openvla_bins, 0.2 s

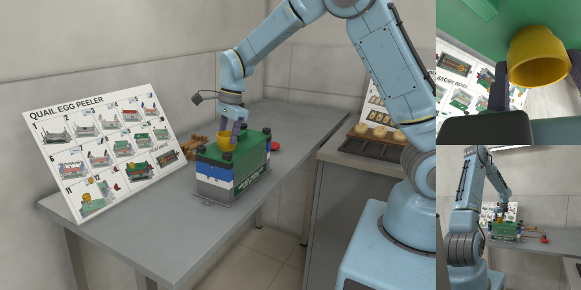R 14 -35 890, -19 94 28, 46 34 -82, 56. Base. Camera 474, 0 -93 -38

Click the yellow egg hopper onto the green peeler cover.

128 129 128 128 128 128 166 128 128 128
